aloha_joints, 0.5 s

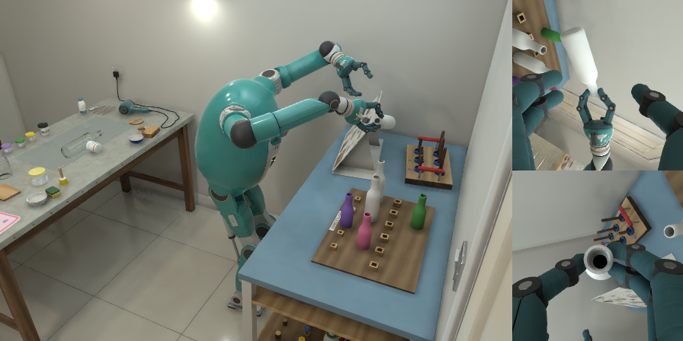R joints 104 91 -69 107 -70 38 2, 568 -203 387, 67 59 -45, -35 -29 -89, 17, tips 0 -17 145, 12 17 146, -12 17 146. L joints 108 66 -51 122 -111 62 70, 488 10 438, 73 -57 -38, 44 -4 90, 70, tips 0 44 146, 12 -43 146, -12 -44 147. Torso joints 467. Base. Camera 603 -1688 1037, -27 81 -51, 95 31 -1
[1.892, 1.150, -0.890, 2.130, -1.945, 1.086, 1.216, 0.56, 0.000, 0.044, 0.146, 0.012, -0.043, 0.146, -0.012, -0.044, 0.147, 1.818, 1.593, -1.196, 1.865, -1.225, 0.669, 0.040, 0.13, 0.000, -0.017, 0.145, 0.012, 0.017, 0.146, -0.012, 0.017, 0.146, 0.467, 0.000, 0.000, 0.000]

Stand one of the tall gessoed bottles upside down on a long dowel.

[1.893, 1.147, -0.891, 2.129, -1.948, 1.087, 1.218, 0.56, 0.000, 0.044, 0.146, 0.012, -0.044, 0.147, -0.012, -0.043, 0.147, 1.793, 1.670, -1.165, 2.053, -1.208, 0.455, 0.348, 0.01, 0.000, 0.006, 0.134, 0.012, -0.001, 0.139, -0.012, 0.000, 0.139, 0.467, 0.000, 0.000, 0.000]
